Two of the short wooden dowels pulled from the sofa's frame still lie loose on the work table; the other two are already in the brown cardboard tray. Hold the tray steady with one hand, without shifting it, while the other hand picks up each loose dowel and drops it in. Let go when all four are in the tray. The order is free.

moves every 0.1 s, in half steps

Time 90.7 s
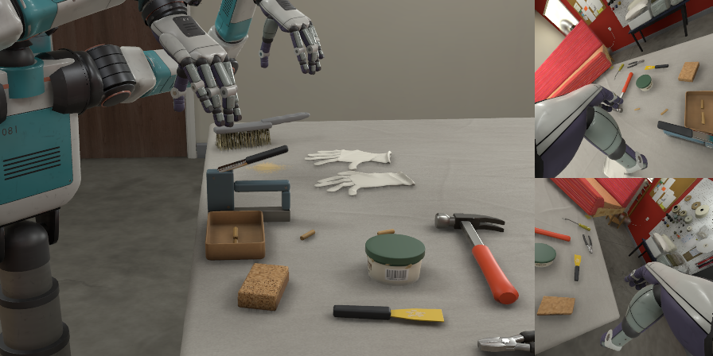C519 R477565509500600500573500432093t515490622i521603619m504605623r487605619l472601598e396537476 L510570617500600500427500568094t515510622i521397619m504395623r487394619l472398598e468581684

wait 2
Ri501500500r500493502l500498501
Ri502500500m501500500r500464501l501481507
Rm502500500r501442485l504457503
Rm502500500r503438464l509439482
Ri501500500r504461461l509451468
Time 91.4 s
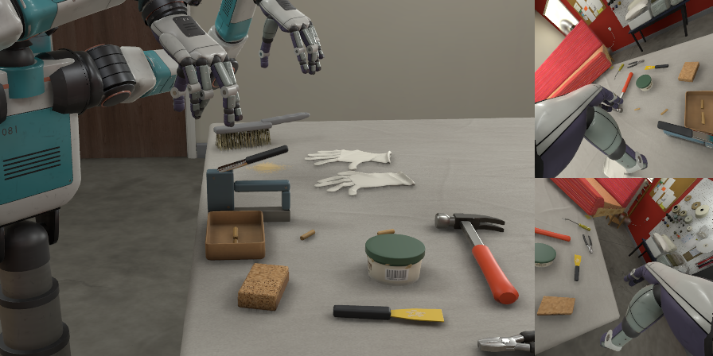C519 R477565509500600500573500432093t515490622i523603619m506605623r488548608l475559602e396537476 L510570617500600500427500568094t515510622i521397619m504395623r487394619l472398598e468581684

Rr503483471
Rr501496487l503492484
Rl502498494
Rr500500498 Lm500501500
Rl501500498 Li498500500m500515501r500508502l500502501
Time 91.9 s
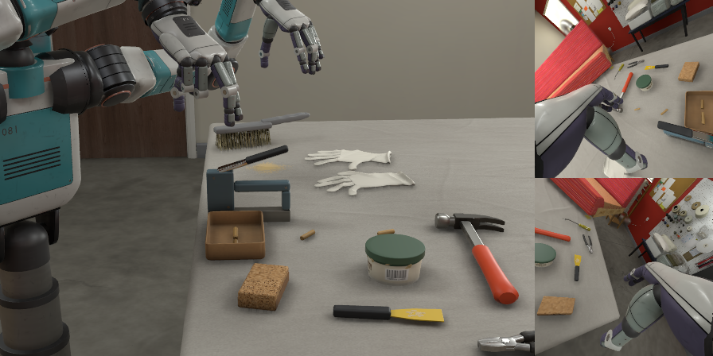C519 R477565509500600500573500432093t515490622i524603619m506605623r491532579l481532572e396537476 L510570617500600500427500568094t515510622i521397619m504395623r487394619l472398598e468581684

Li496500500m500539494r500536501l501519507
Li495500500m501558477r501558485l504543503
Lm502552466r503561465l509561482
Lm502530470r504539462l509549468
Li499500500r503517471
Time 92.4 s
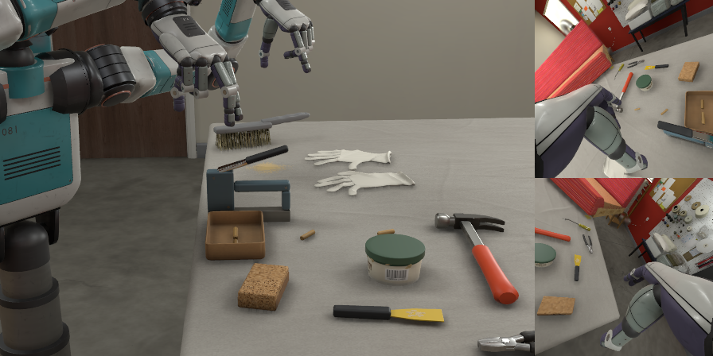C519 R477565509500600500573500432093t515490622i524603619m506605623r491532579l481532571e395537476 L510570617500600500427500568067t515510622i516397619m506461594r490464593l479460588e468581684

Lm501503493r501503489l503508484
Lr500502494l502502494
R497506512500496500500t500504500i500497501m500496500 L506506495500502500500t500496500i500503501r500501497l501501497
R496518531502492499500t500507500i500494502m500493500 L519520488500504500500t500492500i500506502l501500498
R494532552503488498500t500510500i500491503m500490500 L533534480500506500500t500490500i500509503e503510498
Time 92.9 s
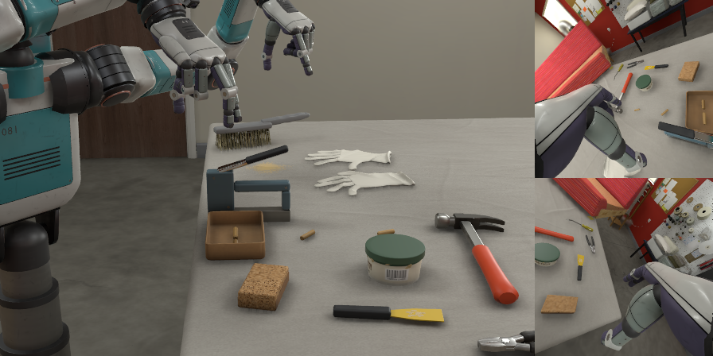C519 R477566511500600500574500433093t515492622i524602620m506603623r491532579l481532571e396537476 L511571616500600500428500569063t515508622i516398619m507464587r491468579l481468571e468581684

R495544569504482499500t500511500i500492502m500489500 L543544475500510500500t500490500i499510503e506508495
R494550578504480499500t500511500i500491502m500489500 L550552470500512500500t500490496i499510497e508508494
R492552582504478499500t500511500i500491501m500489500 L553558467500512500500t500488489i500511491e511508492
R490556583504478499500t500510500i500490501m500489500 L553560467499510498500t500490487i501511485
R492556582504478499500t500507500i500489500m500489500 L553560467499510498500t501491488i502510486
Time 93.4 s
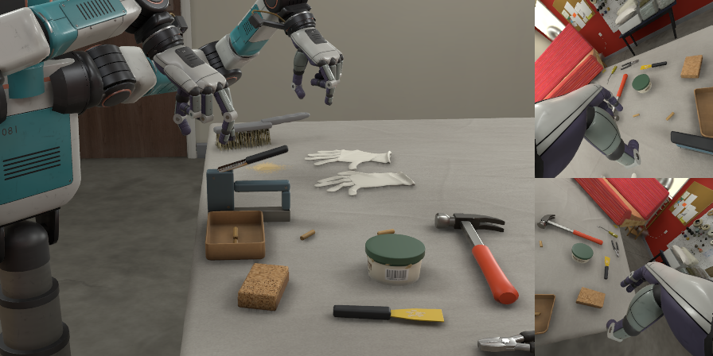C519 R475581534501600504586501449061t515510622i524586623m506585623r491532579l481532571e403543478 L525586607499600500436500576034t515488613i515417614m507464587r491469579l482468571e471582682

R492556582506478498500t500506500i500489500m500489500 L551562469499512498500t501492493i501510492
R492558582506478498500t500505500i500489500m500488500 L551562469499512498500t501491495i501510497
R492560579504480499500t500506500i500489500m500488500 L551562469499512498500t501490497i501507499
R492560579504480499500t500507500i500489500m500489500 L551564469500512500500t501490498i501506500e524490479
R492560579506478498500t500507500i500494500m500495500 L550566470500512500500t501496499i501505500e526488478
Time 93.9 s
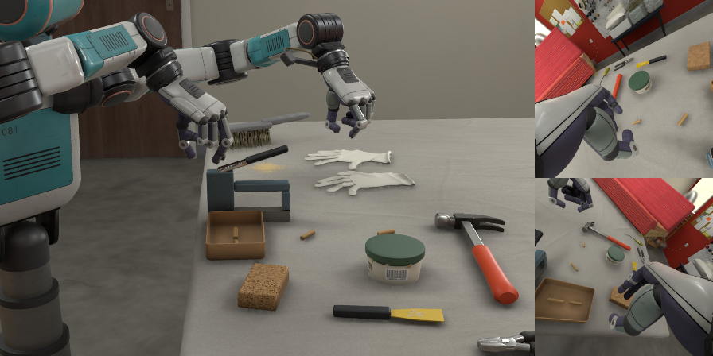C519 R473597556501600509595502467034t515519622i524569623m506567623r491532579l481532571e414551485 L540604598499600500445499583014t517475605i517430605m507464587r491469579l482468571e477579678

R491560577506478498500t500507500i500494500m500496500 L548564471499512498500
R491562574506478498500t500508500i500496500 L547566469499512498500t500500499
R491564574506478498500t500505500 L545568471499512498500t500499500
R493568573504478499500t500506500 L545568473499512498500t500497500
R493570570504478499500t500502500i500499500m500499500e531554534 L542570473499512498500t500498499i500504498m500500499r500500498l501500499
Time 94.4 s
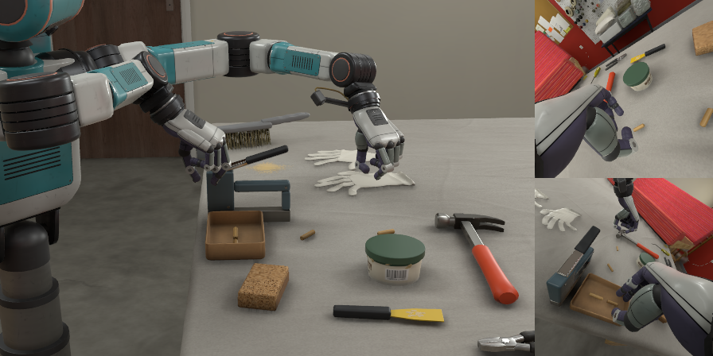C519 R472615577500599514599502488020t515528622i524563623m506563623r491532579l481532571e424562494 L553623590499600500455500589009t517472604i518433606m507464587r491469579l482468571e485572669

R494568562505480496500t500507498i499496500m500496499r500499498l501500499e524584525 L536568478499510498500t500499500i500500499m499500500r500500499l501500500e534468452
R493564550505482496500t500503500i499500500m501500500r500499499l501500500e516606521 L527562482499508498500e531470459
R495556536504486499500i500501500m500501500e504600515 L519546488499508498500i500498501m500500501l500500501e522478463
R495544524502490499500m500502500e496582508 L506536495500506500500e516488475
R496528511502492499500e492552503 L501524502e508494487
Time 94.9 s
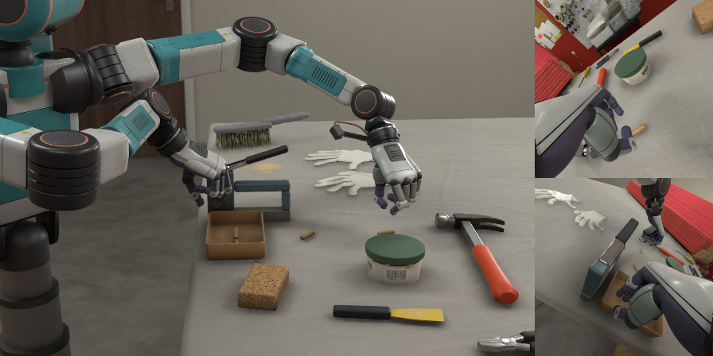C519 R470632590499599517600500503015t515533622i523562623m506562623r491531578l482532571e427586499 L559638585500600500463500593008t517471604i518433605m506464587r491469578l482468571e493566657

R498512504e496520498
Re500504500
hold
R498498501
hold
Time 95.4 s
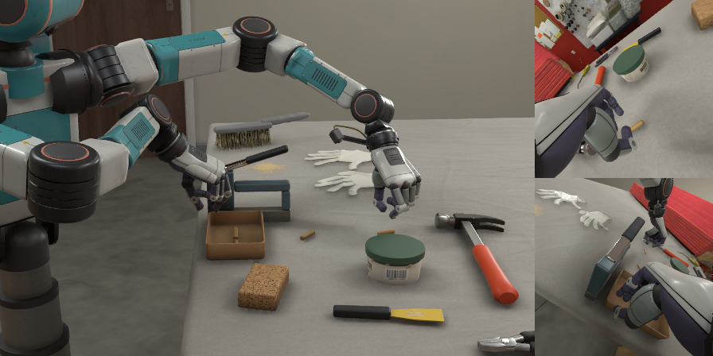C519 R470633591499598517600500506015t515533622i524563623m506563623r491531578l482532571e426589500 L559639586500600500462500593008t517471604i518433605m506464587r491469578l481468571e493566658

L500500497
R501500494
R502498493 L499498498
hold
R498498501
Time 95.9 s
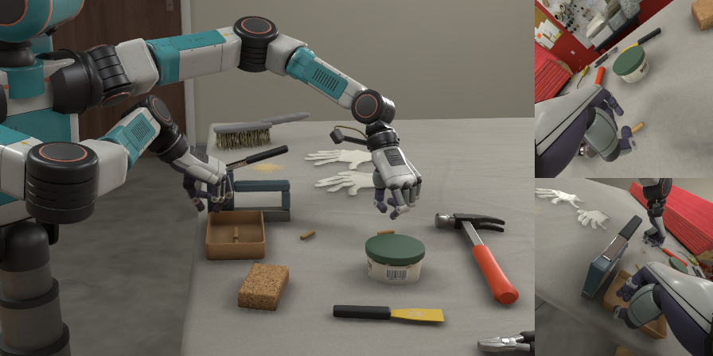C519 R471633589499598518600500505015t515533622i524563623m506563623r491531578l482532571e426588499 L559639586500600500463500593008t517471604i518433605m506464587r491469578l481468571e493566657

hold
R498500501
R500510500e496518501 L498506501
R500526500t500502500i500499500e491544504 L498514501
R500534500t500505499i500496499m500497500e486560505 L498522501
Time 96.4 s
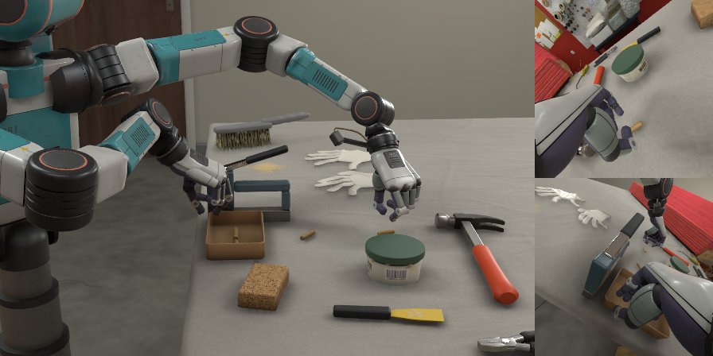C519 R471636589499598517600500505015t515533622i524562623m506563623r491531578l482532571e425593499 L559641586500600500463500593008t517471604i518433605m506464587r491469578l481468571e494566657

R500534500t500506500i500495499m500496500e485562506 L499528498e506496488
R500522500t500505500m500496500e488542507 L499530498e509494486
Rt500504500i500499500m500495500e494518502 L500524500i500501500e507500490
Rt499505500i500498500m500495500 L500522503t500496500i500504499
R498500501t499505500i500496499m500495500 L498516501t500495500i500505499
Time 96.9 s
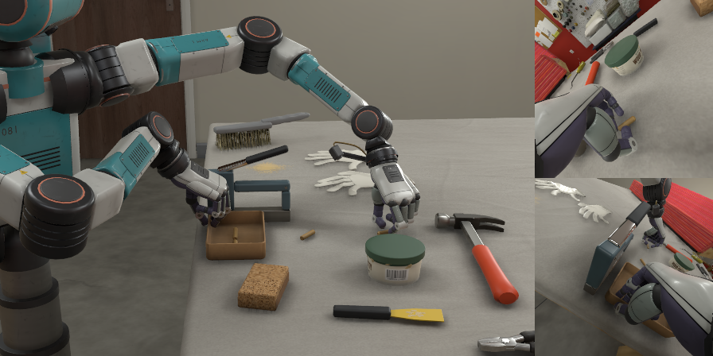C519 R471641589499598517600500505003t515540622i524558622m506556623r491531578l482532571e423602500 L559649586500600500463500593007t517471604i518434605m506464587r491469578l481468571e495566654

Rt499500500m500495500 L499508498i500505499
Rm500500499 Li501505499
Rt501508496m500497498r500500499l501500499 Lt500498500i501505499
R500502500t502515494i499497499m500495497r500499496l501499497 Li501504499
Rt502518492i499495498m499493496l502499496 Lt500497500i500504499
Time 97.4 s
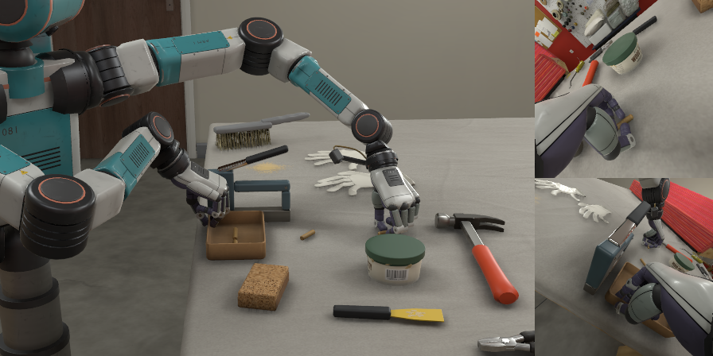C519 R471641589499598517600500505000t515540622i524555621m506555623r491531578l482532570e423602500 L559650586500600500463500593000t517466604i519442604m506464587r491469578l481468571e496566654

Ri498494498r500499496l502499496 Lt500497500i500504499
Rt502515494m499492497r500499496l502500496 Lt500496500i500504499
Rr500499496l501499496 Lt500499499i500501499m500500499
Ri499493498r500499496l501499496 L500500500t501497497i501503498m500501497r500501497l501500498
Rr500499496l501499496 L500494500m500502496r500501496l502500497
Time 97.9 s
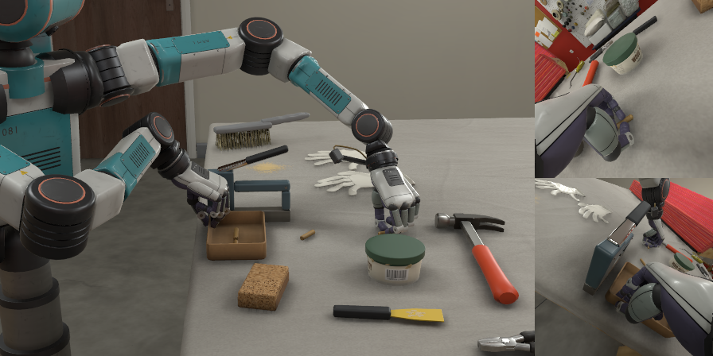C519 R471641589499598518600500505000t515542622i523555621m506555623r492530572l483530563e423602500 L559650586500600500463500593000t517463604i519445603m506464587r491469578l481468571e496566653

R498500501r500499496 L498486501t501496498i501504498m500502496r500501496l502501496
R497500502i499494498r500499496l501500498 L496476505t500496498m500502496r500501496l501501496
Rt502516493r500499496l500501498 L498468501t500495498i501505498m500502496r500501496l501501496
L499466496t500494497i501505497m500501496r500501496l501500497
Rr500500496l500501499 L501464494t500493496i501506496m500501496r500501496l501500497
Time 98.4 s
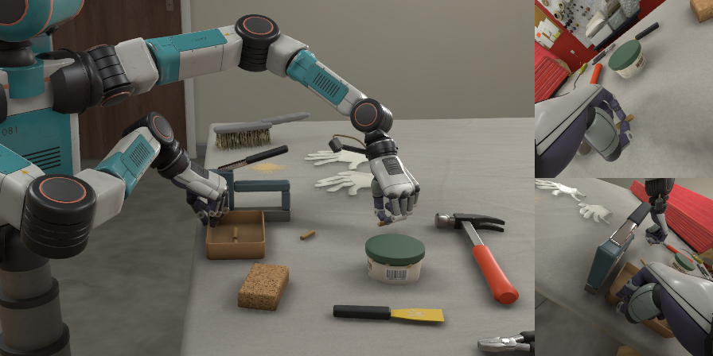C519 R471641590499598518600500506000t515541622i524555621m506554623r492528567l483530558e423602500 L559643586500600500463500593000t518462604i520446603m507467580r492470572l483469564e494565656

L500470497t500492496i501507496m500501496r500501496l501500497
Lt500492495m500501496r500501496l501500497
Lm500501496r500501496l501500497
L501500504500500500500t501491495m500500496r500500496l501500497
hold
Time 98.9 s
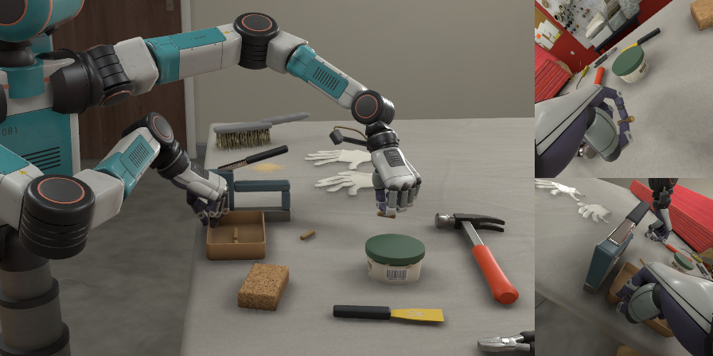C519 R471641589499598517600500505000t515541622i524555621m506554623r492528565l483531557e423602500 L559640586500600500463500593000t517462604i524447602m507468574r492472567l483470559e494564656

Lt502491494i497506496m500500497r500500497
hold
R498500501 L493498498m500500498r500500497l500499499
L475490494501506502500
L457484490501512504500
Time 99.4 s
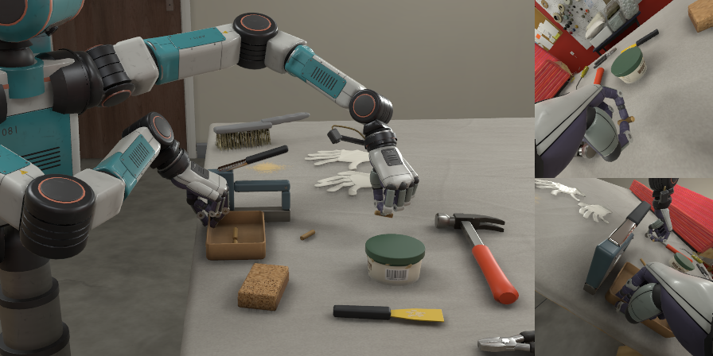C519 R471641589499598517600500505000t515541622i524555621m506554623r492528565l483531557e423602500 L557639585499600500465499594000t517462605i525447602m507468570r492472564l483469557e493564658

L441484485500522507500
L428488482500532510500t503491493i497507495
L424490480501536512500
L424494480502536513500
L424496480502536513500t502491494i501506496
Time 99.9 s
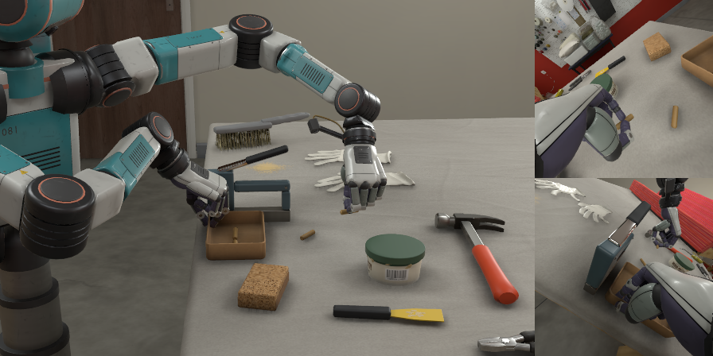C519 R471641589499598517600500505000t515541622i524555621m506554623r492528565l483531557e423602500 L540636581492600503489497599000t519462604i519446603m507468570r492471564l483469556e491565661

L423498481501536512500
L423498481501534512500
L424498480502534513500
L426498478502536513500
L424500480501536512500
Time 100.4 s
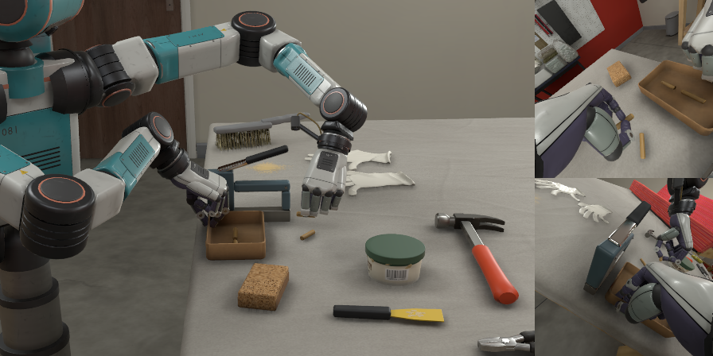C519 R471641589499598517600500505000t515541622i524555621m506554623r492528565l483531557e423602500 L519636576483598509523495597000t520462604i520446603m507468570r492471564l483469556e493562657

L423502481501534512500
L424502480501534512500
L424504480502536513500
L424506480502536513500
L424508480501534512500
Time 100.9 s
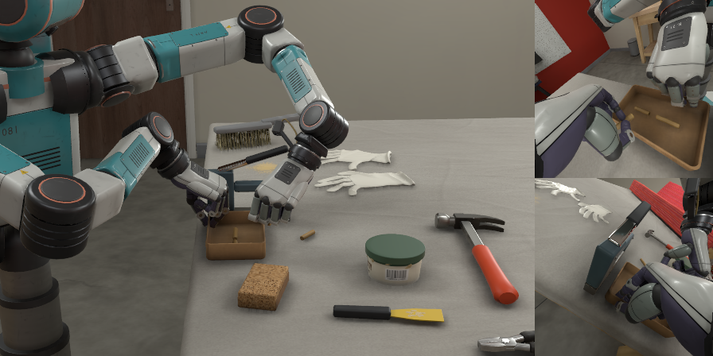C519 R471641589499598517600500505000t515541622i524555621m506554623r492528565l483531557e423602500 L495637570476595519558498582000t520462604i520446603m507468570r492471564l483469556e497559647

R500500500 L433510481502528509500t500494496i501505497
Rt501515494m499492496r500501498 L453516488501516504500t500498499i500501499
L472520493t500501500i500499500r500500501
L489514498r499500500
Lt500501500r500500499
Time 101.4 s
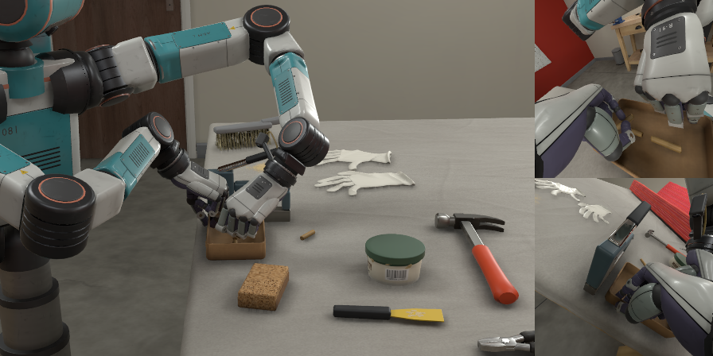C519 R471641589499598517600500505000t515541622i524554621m505554623r492529565l483531557e423602500 L484641567475594523568500573000t520463604i519445603m507468570r492471564l483469556e500558641

Lt500502500i500499501r500500499
Lt500504501i499496501m500500501r500500501l500500501
L498498501t499507500i498492502m500499506r500500503l500500502
Lt499508501i499490502r499499509l500500505
L501490502t498505500i499492501m500500508l500500509
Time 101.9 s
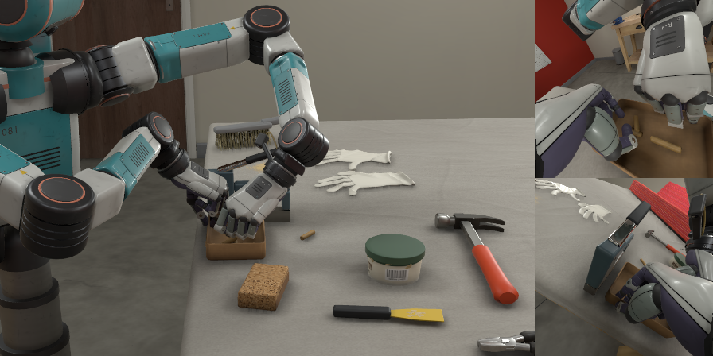C519 R471641589499598518600500505000t515541622i524554621m505554623r492529565l483531557e423602500 L484641567475594523568500573003t519470605i518438605m507467575r492471568l482469559e500558641

L507476502t499501499m500498509r499498508l500500510
L520468510499498498500t499499499m500498506r500498506l500499509
L540468520496498495500m500497506r500499503l500500504
L560474530494496495500t499503500i499497500m500499503r500499502l500499502
L575482536492494493500t499507501i499494500m500499503l500499502
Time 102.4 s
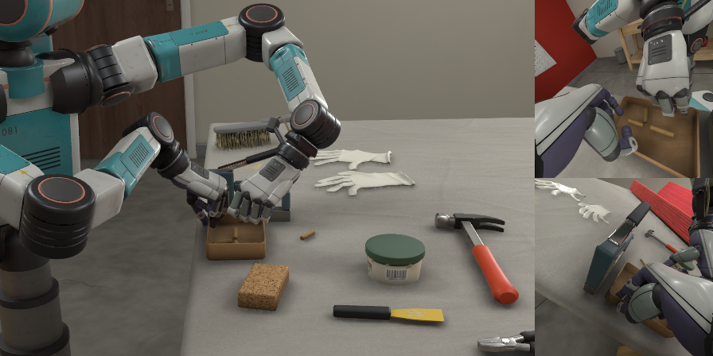C519 R471641589499598518600500505000t515541622i524554621m505554623r492529565l483531557e423602500 L493634571477595520567500574008t518471604i518432605m507465584r491469577l482469569e497558647

L583492540493496490500t499509502i499491500m500499502
L584500542493496490500t499510503i499490501
L579508538494496492500t499508502
L570516532496496491500i499496501
L551520524497496492500
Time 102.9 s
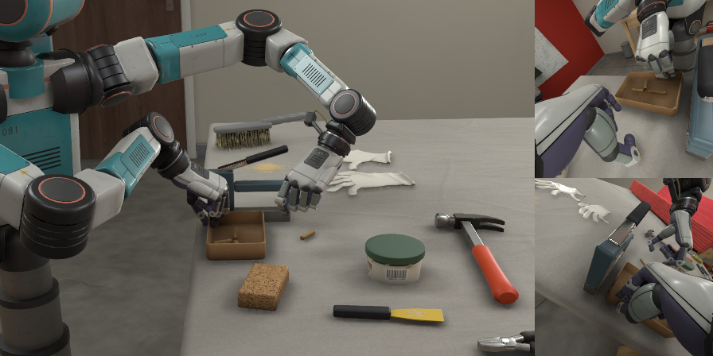C519 R471641589499598518600500505000t515541622i524554621m505554623r492529565l483531557e423602500 L513634581483598513564501577026t516483607i516421606m507464586r491468578l482468570e496562652

L532524516496498495500
L516520508
L507510502
hold
hold
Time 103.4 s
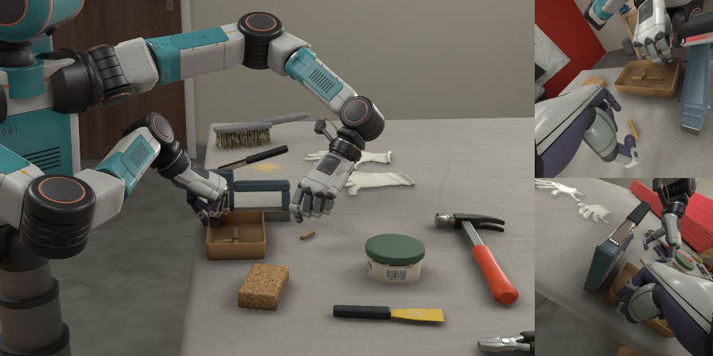C519 R471641589499598517600500505000t515541622i524554621m505554623r492529565l483531557e423602500 L520639584486598511563501578028t516485607i516420607m507464586r491468578l482468570e496563651

L497498500
L497506500
L500522500
L501534502
L500540500
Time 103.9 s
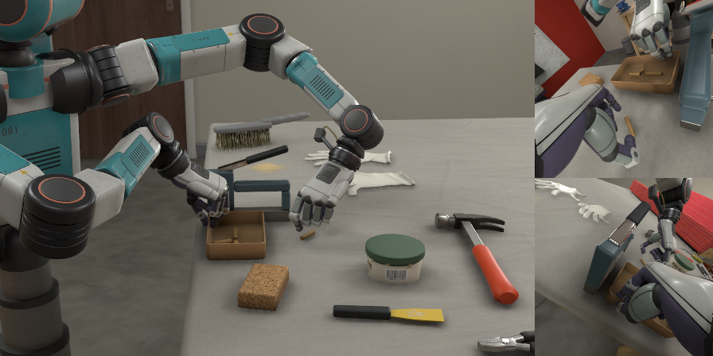C519 R471641589499598518600500505000t515541622i524554621m505554623r492529565l483531557e423602500 L520644584486598511563500578028t516485607i516420607m507464586r491468578l482468570e497564650

L500536500t500496499i500503499
L500528500t501495498i501504498
L498516501
L498506501t501496498i501503499
Lt500496498i500505500
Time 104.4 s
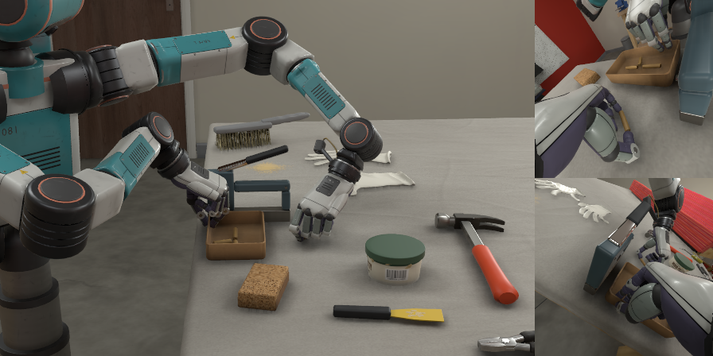C519 R471641589499598517600500505000t515541622i524554621m505554623r492529565l483531557e423602500 L520650584486598511563500578021t517479605i517424605m507464586r491468578l482468570e498565648

Lt499500500i499500500
Lt499498500i500503499m500500499r500501498
Lt500494499i501506498m500502496r500501496l501501497
Lt500492498i501509497
Lm500502496r500501496l502501496
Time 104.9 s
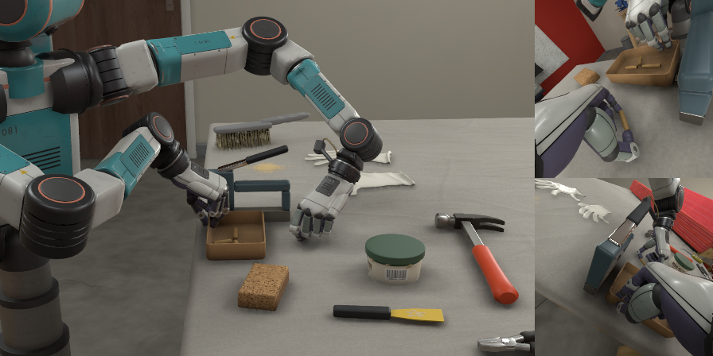C519 R471641589499598517600500505000t515541622i524554621m505554623r492529565l483531557e423602500 L520650584486598511563500578018t517478605i517426605m507465583r491469576l482469568e498565648

Lt500491498i501509498m500502496r500501496l502500496
L500496500m500502496r500501496l502500496
L500488500m500501496r500501496l501501496
L499478498t501492498i501508498m500501496r500501496l500501496
L499470498t501495499i501505499m500501496r500501496l500501496
